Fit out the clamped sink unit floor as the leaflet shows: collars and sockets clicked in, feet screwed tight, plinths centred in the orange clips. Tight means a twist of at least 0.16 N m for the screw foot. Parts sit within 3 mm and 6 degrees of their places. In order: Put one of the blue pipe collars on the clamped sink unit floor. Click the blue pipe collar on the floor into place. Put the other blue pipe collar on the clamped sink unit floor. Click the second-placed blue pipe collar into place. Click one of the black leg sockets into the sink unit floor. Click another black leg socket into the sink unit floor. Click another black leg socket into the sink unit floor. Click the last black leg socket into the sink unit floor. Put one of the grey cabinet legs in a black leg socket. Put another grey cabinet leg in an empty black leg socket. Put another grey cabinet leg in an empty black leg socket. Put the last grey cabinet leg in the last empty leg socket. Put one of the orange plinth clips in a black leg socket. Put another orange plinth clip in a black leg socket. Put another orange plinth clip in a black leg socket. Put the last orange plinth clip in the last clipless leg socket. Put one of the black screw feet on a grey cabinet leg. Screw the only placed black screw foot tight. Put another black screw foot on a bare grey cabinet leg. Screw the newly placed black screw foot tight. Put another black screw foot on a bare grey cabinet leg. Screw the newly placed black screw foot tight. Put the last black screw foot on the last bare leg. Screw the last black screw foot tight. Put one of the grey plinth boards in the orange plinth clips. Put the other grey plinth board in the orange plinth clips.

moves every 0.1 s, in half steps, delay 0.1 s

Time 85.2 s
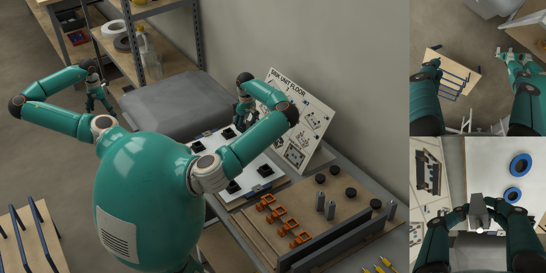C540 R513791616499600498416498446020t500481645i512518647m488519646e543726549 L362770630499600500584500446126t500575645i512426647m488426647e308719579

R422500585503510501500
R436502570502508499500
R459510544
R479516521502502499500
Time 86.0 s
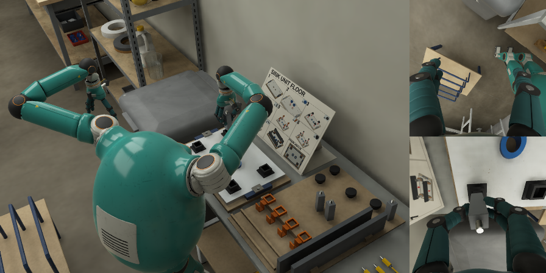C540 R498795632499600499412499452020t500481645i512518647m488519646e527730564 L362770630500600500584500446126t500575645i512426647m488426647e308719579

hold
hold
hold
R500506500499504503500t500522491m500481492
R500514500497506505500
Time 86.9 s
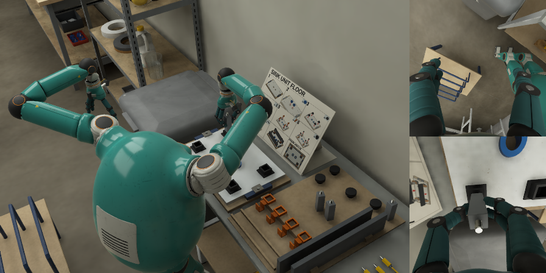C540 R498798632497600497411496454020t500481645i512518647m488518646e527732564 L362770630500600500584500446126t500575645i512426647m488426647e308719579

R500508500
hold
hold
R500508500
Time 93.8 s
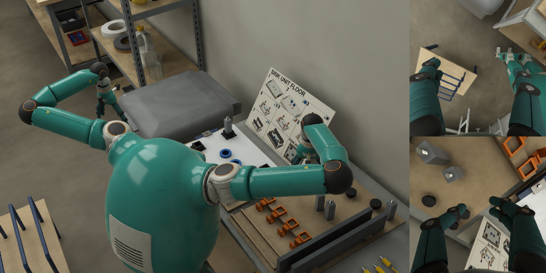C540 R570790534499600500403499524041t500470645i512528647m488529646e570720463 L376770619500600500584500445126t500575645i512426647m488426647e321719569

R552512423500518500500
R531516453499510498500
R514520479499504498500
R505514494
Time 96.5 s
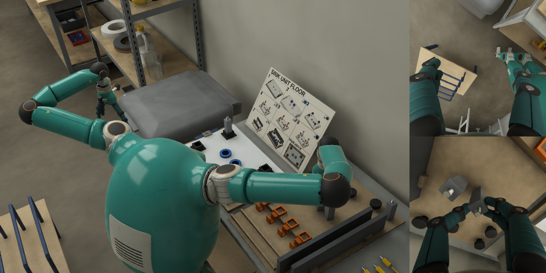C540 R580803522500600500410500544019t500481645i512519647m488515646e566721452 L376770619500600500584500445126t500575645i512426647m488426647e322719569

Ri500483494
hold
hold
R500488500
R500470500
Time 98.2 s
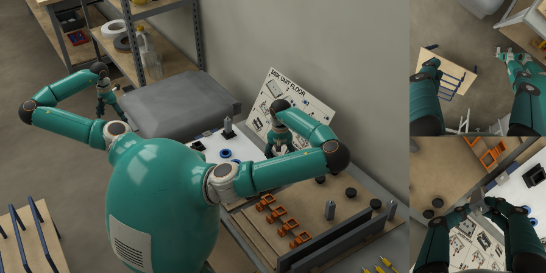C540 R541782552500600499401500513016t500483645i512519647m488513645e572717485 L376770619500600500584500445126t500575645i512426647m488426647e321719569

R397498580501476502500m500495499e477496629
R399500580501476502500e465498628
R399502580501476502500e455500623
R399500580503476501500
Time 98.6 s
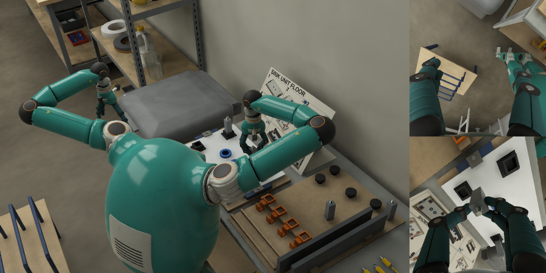C540 R519783569499600499400499495016t500483645i512519647m488514646e568717514 L376770619499600500584500445126t500575645i512426647m488426647e322719569

R399502580502476499500
R399500580500476500500t500515494i500482493m500493497
R399500580501476502500t500517493i500480493m500492497
R399500580503476501500t500517492i500480492
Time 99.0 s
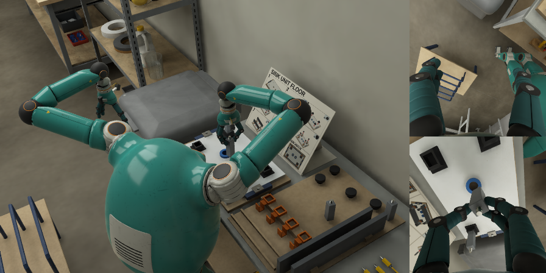C540 R494783589499600498403499475016t500483645i512519647m488513646e548718544 L376770619499600500584501445126t500575645i512426647m488426647e322719569

R399500580503476501500t500518492i500479492m500491497
R401500579503476501500
R413502569503480501500
R428504558503484501500
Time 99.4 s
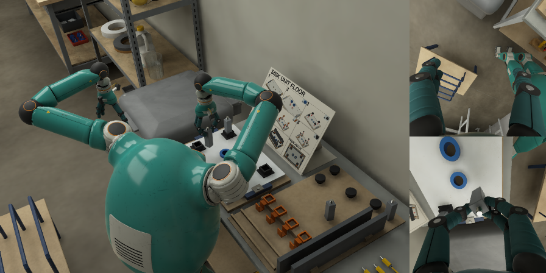C540 R474783604499600498408498460016t500483645i512519647m488513646e531720556 L376770619499600500584501445126t500575645i512426647m488426647e322719569

R456510539502488499500
R479516519502494499500
R494514506t500515494i500481493m500494498
R501508502t500512496i500483494m500496499
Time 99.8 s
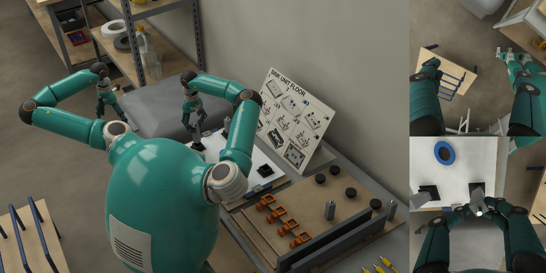C540 R463785613499600499412499452016t500483645i512519647m488513646e518723562 L376770619499600500584500445126t500575645i512426647m488426647e322719569

R500504500
R500504500i500484494
Rt500512495m500496498
hold
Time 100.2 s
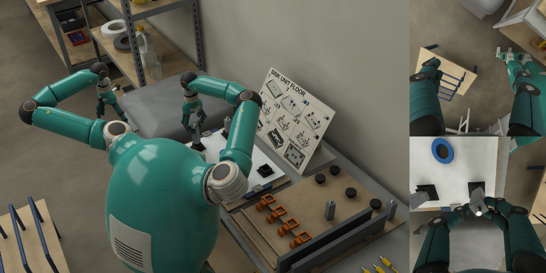C540 R463787613499600499412499452016t500482645i512519647m488513646e518724563 L376770619500600500584500445126t500575645i512426647m488426647e322719569

hold
R500498500500504500500
R501498502500510500500
R501500502500518500500
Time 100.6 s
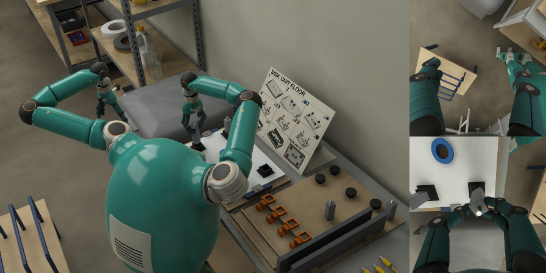C540 R463787613499600499411499454016t500483645i512519647m488513645e518724562 L376770619500600500584500445126t500575645i512426647m488426647e322719569

R501502502500526500500
R501504504501536497500
R503506503501542497500
R503506503501538497500
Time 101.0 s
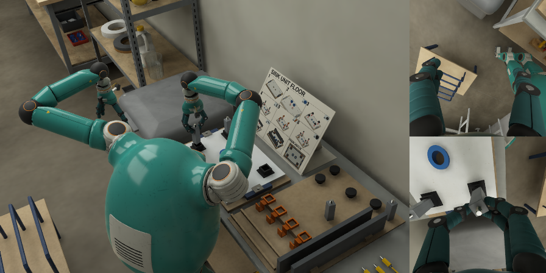C540 R463787614500600500404500471016t500483645i512519647m488513645e517723563 L376770619500600500584500445126t500575645i512426647m488426647e322719569

R501506504500532500500
R499504503500522500500
R500502500500514500500
hold
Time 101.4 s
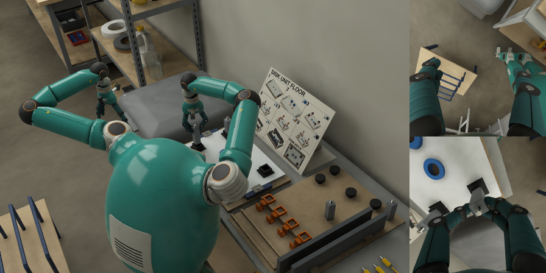C540 R464789614501600500400501496016t500483645i512519647m488513645e517723563 L376770619500600500584500445126t500575645i512426647m488426647e322719569

hold
hold
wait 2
R502502499
R502504499499502498500
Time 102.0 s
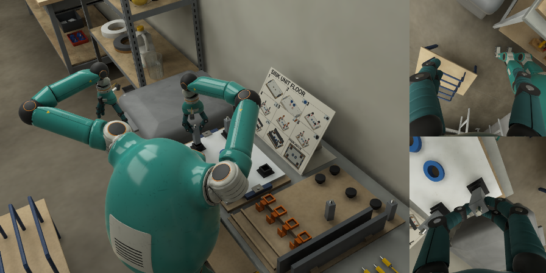C540 R464789614501600500400501497016t500483645i512519647m488513645e517723563 L376770619500600500584500445126t500575645i512426647m488426647e322719569

R500508500
R500508500
R500512500
R500512500
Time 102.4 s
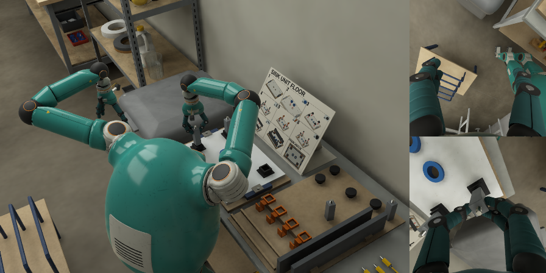C540 R464790614501600500400501498016t500483645i512519647m488513645e517723563 L376770619500600500584500445126t500575645i512426647m488426647e322719569

R500508500
hold
hold
R500508500
R500518500i500483493m500497499
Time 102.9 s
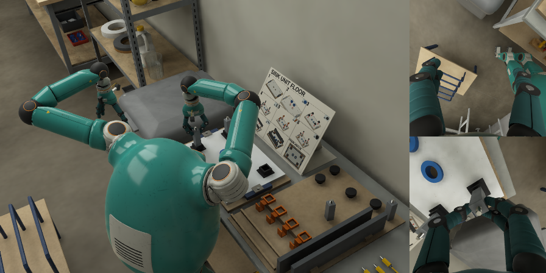C540 R464792614501600500400501498016t500483645i512519647m488513645e517724563 L376770619500600500584500445126t500575645i512426647m488426647e322719569

R500520500
R500514500
R500508500
hold
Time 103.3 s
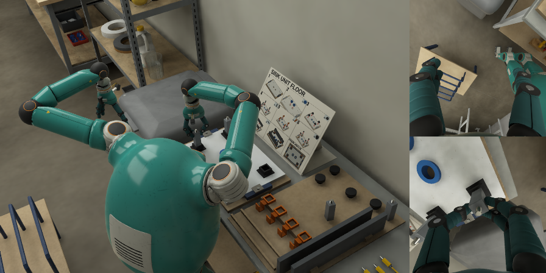C540 R464795614501600500400501498017t500482645i512519647m488513645e517726563 L376770619500600500584500445126t500575645i512426647m488426647e322719569

Rt500513495
hold
Rt500510496i500487495
Rt500503499i500495499m500499500
Rt500499500i500501500m500501500
Rt500498500i500502500m500502500
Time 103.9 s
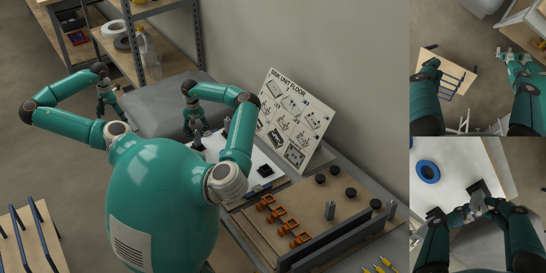C540 R464796614501600500400501498018t500482645i512520647m488514646e517726563 L376770619500600500584500445126t500575645i512426647m488426647e322719569

Rt500497500i500503500m500504500
Rt500496500i500504500m500505500
Rt500488500i500511499m500516500
Ri500509499m500514501
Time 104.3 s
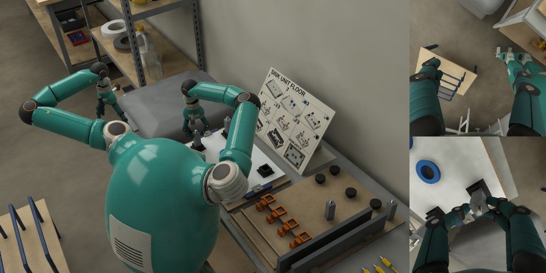C540 R464796614501600500400501498026t500478645i512524647m488518646e517726563 L376770619500600500584500445126t500575645i512426647m488426647e322719569

Ri500506500
Ri500502500
hold
hold
R500486500
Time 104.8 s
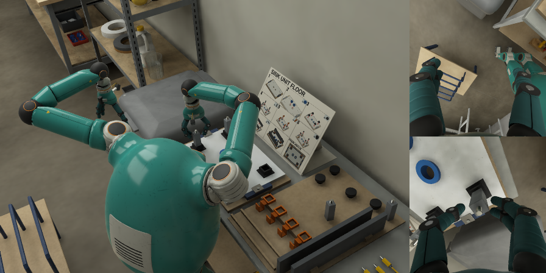C540 R464796614501600500400501498046t500468645i512531647m488531647e517726563 L376770619500600500584500445126t500575645i512426647m488426647e322719569

R500470500
R505442496
R515424489498502501500
R551434467498510501500
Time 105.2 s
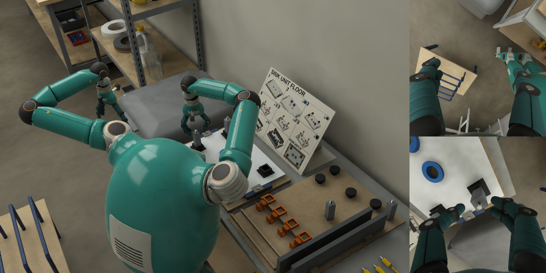C540 R465786614501600500400501498046t500468645i512531647m488531647e518720561 L376770619500600500584500445126t500575645i512426647m488426647e322719569

R586460446500516500500
R606480436500520500500t500504499i500497499m500497499
R611494432500522500500t500502500i500498500m500498500
R613502431498522501500t500505499i500496499m500496499
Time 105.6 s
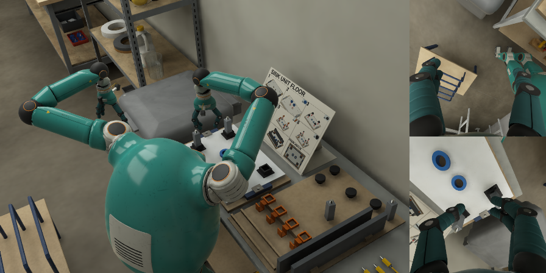C540 R483778602501600500401501510043t500470645i512530646m488530646e540714549 L376770619500600500584500445126t500575645i512426647m488426647e322719569

R613502431498520501500t500499500i500500501m500501500
R613502431498520501500t500499500i500500501m500501500
R612502429500522500500t500498501m500501501
R612502429500522500500e565496394
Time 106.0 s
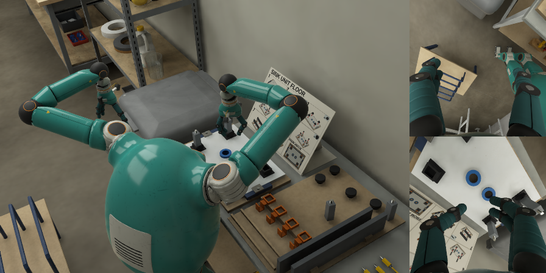C540 R505779589501600500403501524041t500470645i512529647m488529646e555714534 L376770619500600500584500445126t500575645i512426647m488426647e322719569

R611500432498522501500i500500499
R611500432498520501500
R611500432499520498500
R611500432499522498500
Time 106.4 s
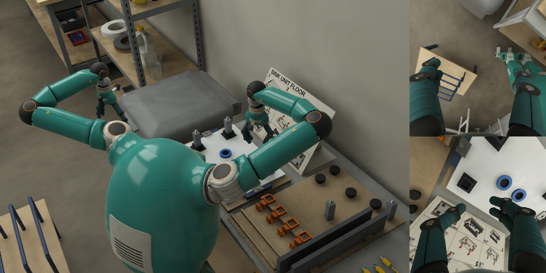C540 R529779574500600500408500539042t500470646i512529646m488529647e568715510 L376770619500600500584500445126t500575645i512426647m488426647e322719569

R610502430498522501500
R611502432498520501500
R611500432500520500500e500504406
R611500432500522500500e494502414
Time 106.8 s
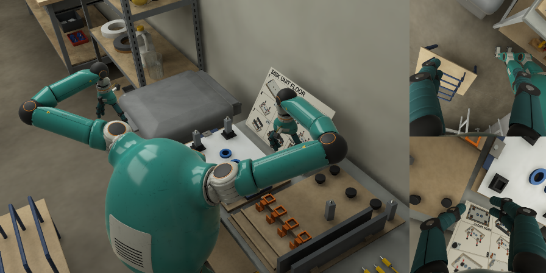C540 R554779559500600500415500553042t500470646i512529646m488529647e572717487 L376770619500600500584500445126t500575645i512426647m488426647e322719569

R613500431499522498500e491504423
R612502429499520498500
R613500431499520498500
R611502432500522500500
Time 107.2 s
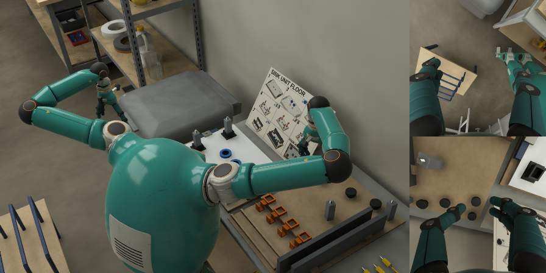C540 R581779542500600500426500568042t500470646i512529646m488529647e570719467 L376770619500600500584500445126t500575645i512426647m488426647e321719569

R611500432500522500500
R611500432499520498500
R611500432499520498500
R612502429499522498500
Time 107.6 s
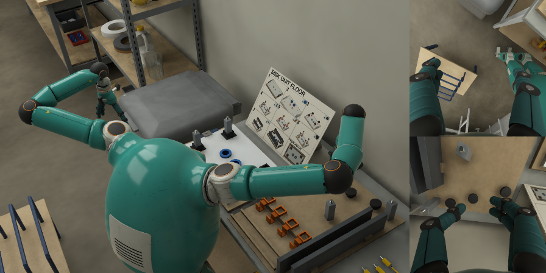C540 R602779529499600500436499577042t500470646i512529646m488529647e569720462 L376770619500600500584500445126t500575645i512426647m488426647e322719569

R612502429499522498500
R609512433499520498500e511510528
R601526439499518498500e515512541
R575550458499514498500
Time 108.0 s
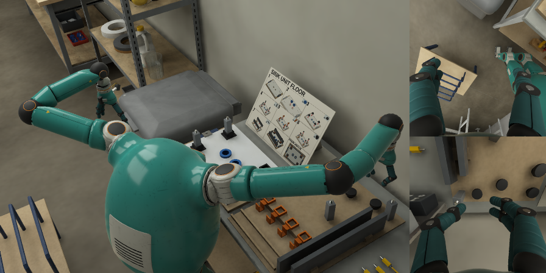C540 R626780514499600500450499586042t500470646i512529646m488529647e571722465 L376770619500600500584500445126t500575645i512426647m488426647e322719569

R545568476499508498500
R520562490
R506538498
R501518502
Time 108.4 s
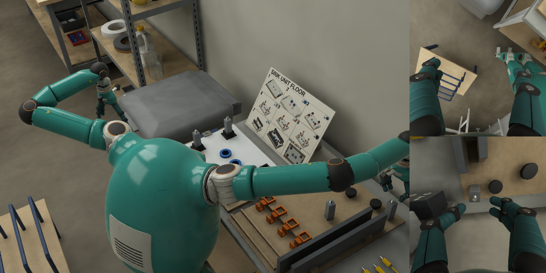C540 R638793507499600500456500590042t500470646i512529646m488529647e573727471 L376770619500600500584500445126t500575645i512426647m488426647e322719569

hold
R498500501500502500500
hold
R500500500
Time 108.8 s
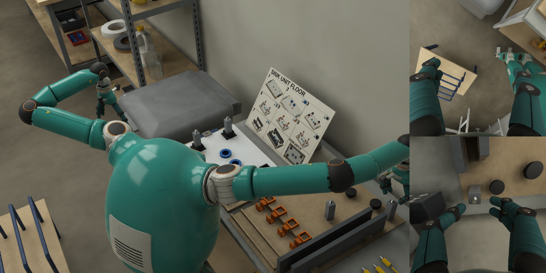C540 R638795507500600500456500590042t500470646i512529646m488529647e573727471 L376770619500600500584500445126t500575645i512426647m488426647e322719569

hold
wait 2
R499508496500502500500
R498520492500506500500
R497532490500508500500
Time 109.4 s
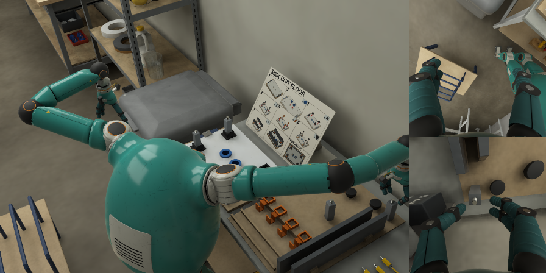C540 R637797507500600500458500591042t500470646i512529646m488529647e573728470 L376770619500600500584500445126t500575645i512426647m488426647e322719569

R496542489500510500500
R498546492
R499546496
R500538500
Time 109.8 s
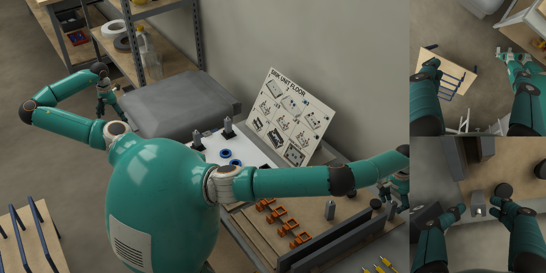C540 R637805505500600500462500593042t500470646i512529646m488529647e574729469 L376770619500600500584500445126t500575645i512426647m488426647e322719569

R500526500
R500512500
hold
hold
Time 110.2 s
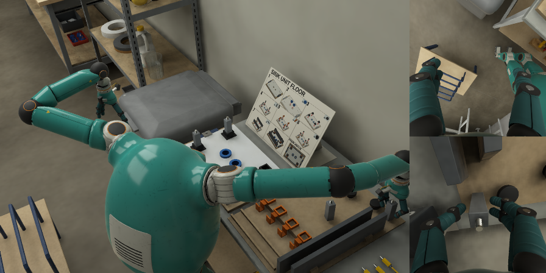C540 R637810505500600500462500593042t500470646i512529646m488529647e574732470 L376770619500600500584500445126t500575645i512426647m488426647e322719569

Rt500504500i500496501m500495500
Rt500512500i500489501m500488500
Rt500512500i500488500m500487500
R500500500t500506500i500495500m500496500
Rt500506498i500495498m500495498
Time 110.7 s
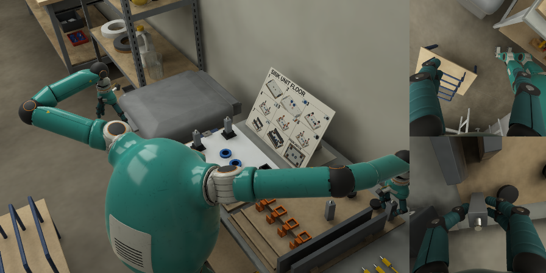C540 R637810505500600500462500593023t500479646i512520647m488519647e574732470 L376770619500600500584500445126t500575645i512426647m488426647e322719569

Rt500514494i500489496m500489495
Rt500522490i500483493m500482493
Rt500522490i500483494
Rm500482493
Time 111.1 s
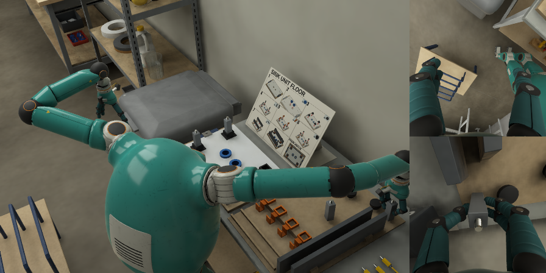C540 R637810505500600500462500593020t500481645i512519646m488518646e574732470 L376770619500600500584500445126t500575645i512426647m488426647e322719569

hold
hold
R500488500
R500470500
R500442500
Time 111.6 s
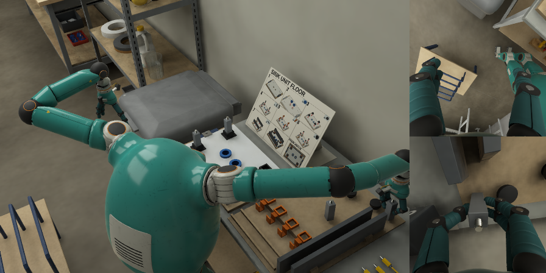C540 R637807505500600500462500593020t500481645i512519646m488518646e574731470 L376770619500600500584500445126t500575645i512426647m488426647e322719569

R493422504500498500500
R465422521500484500500
R431438542500468500500
R407464558498456501500
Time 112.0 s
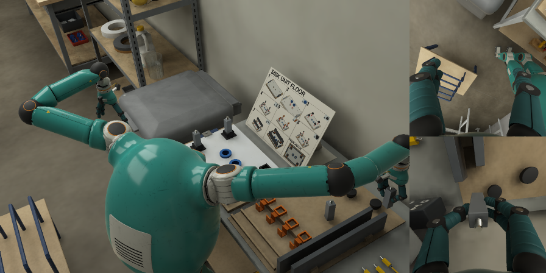C540 R632793508500600500455500589020t500481645i512519646m488518646e572726466 L376770619500600500584500445126t500575645i512426647m488426647e322719569

R395488566498450501500
R392500569501448502500
R390502570501448502500
R388502571501448502500
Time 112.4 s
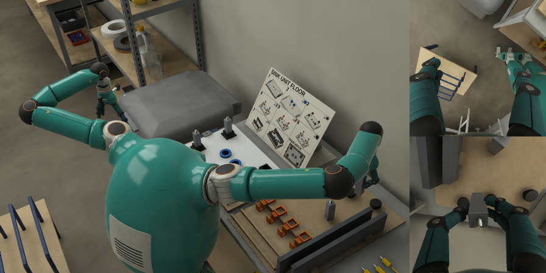C540 R606790524500600500422500563020t500481645i512519646m488518646e569722460 L376770619499600500584500445126t500575645i512426647m488426647e322719569

R388502571501448502500e504492520
R390502570501448502500e505492530
R390500570501450502500e511496541
R389506568499450503500e515502554
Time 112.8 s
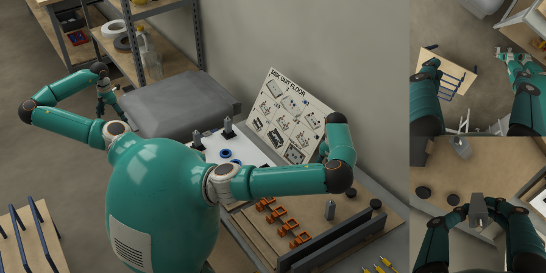C540 R585790537500600500406500533020t500481645i512519646m488518646e570721464 L376770619499600500584500445126t500575645i512426647m488426647e321719569

R390496570501448502500e513496561
R389500568501448502500
R389502568501448502500
R391500567501448502500
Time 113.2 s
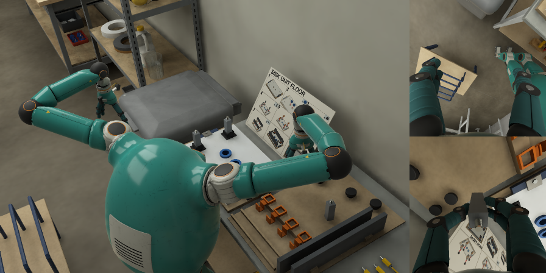C540 R561791552499600499400499494020t500481645i512519646m488518646e573721478 L376770619499600500584500445126t500575645i512426647m488426647e322719569

R393500567501450502500
R403502559501456502500e492498595
R419504550501462502500
R449510533501476502500
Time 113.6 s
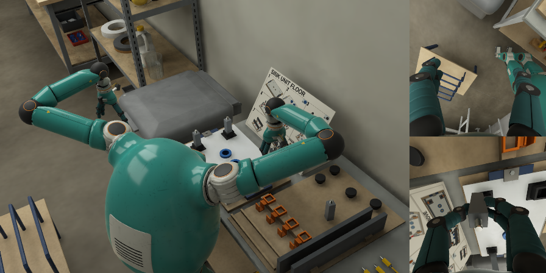C540 R539791566499600499408499460020t500481645i512519646m488518646e573721498 L376770619499600500584500445126t500575645i512426647m488426647e322719569

R476516516500488500500
R491516505
R498510501
R500504500501500502500
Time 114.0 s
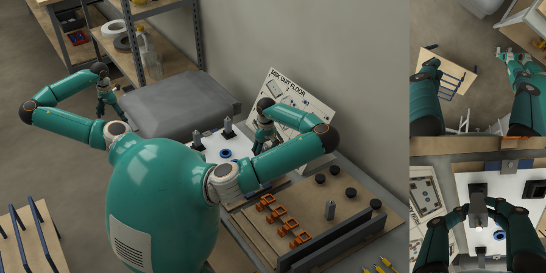C540 R533794569499600499412498452020t500481645i512519646m488518646e571722507 L376770619499600500584500445126t500575645i512426647m488426647e322719569

R500502500
hold
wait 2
R497508499499498498500
R496514499499496498500
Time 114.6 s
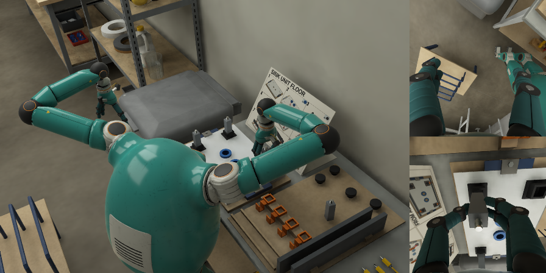C540 R533794569498600499412498452020t500481645i512519646m488518646e572723506 L376770619500600500584500445126t500575645i512426647m488426647e322719569

R497514499
R500510500
R500512500
R500512500
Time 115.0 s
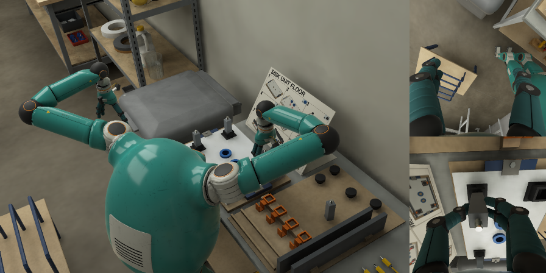C540 R533797569499600498413498450020t500481645i512519646m488518646e572724507 L376770619500600500584500445126t500575645i512426647m488426647e322719569

R500508500
hold
hold
hold
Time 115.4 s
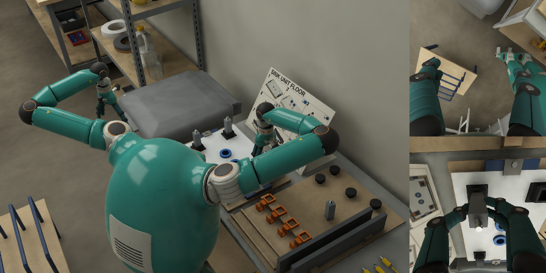C540 R533799569499600498413498450020t500481645i512519646m488518646e572725508 L376770619500600500584500445126t500575645i512426647m488426647e322719569

R500508500
R500518500
R500520500
R500514500
hold
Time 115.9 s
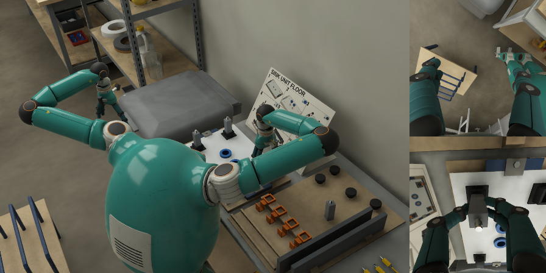C540 R533802569499600498413498450020t500481645i512519646m488518646e572726508 L376770619500600500584500445126t500575645i512426647m488426647e322719569

R498502501
hold
R500502500
Rt500516493i500487495m500486495
Rt500506498i500495499m500495499
Rt500499500i500501500m500501500
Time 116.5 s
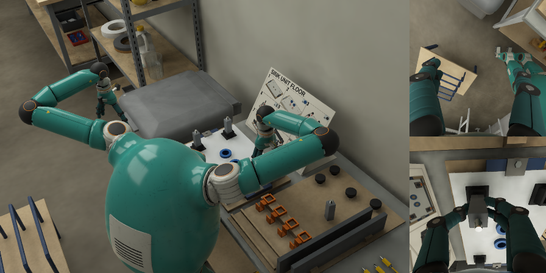C540 R533802569499600499413498450022t500480645i512519646m488519646e572727508 L376770619500600500584500445126t500575645i512426647m488426647e322719569

Rt500498500i500502500m500502500
Rt500497500i500503500m500503500
Rt500496500i500504500m500504500
Rt500493500i500507500m500507500
hold
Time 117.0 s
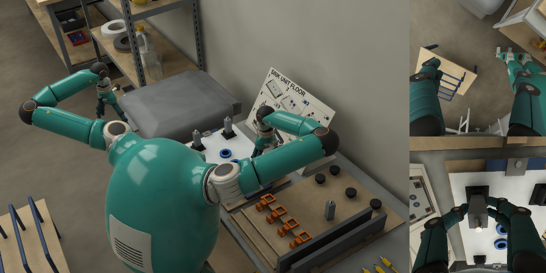C540 R533803569499600498413498450031t500475645i512524646m488524646e572727508 L376770619500600500584500445126t500575645i512426647m488426647e322719569

hold
hold
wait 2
R500490500
R500478500
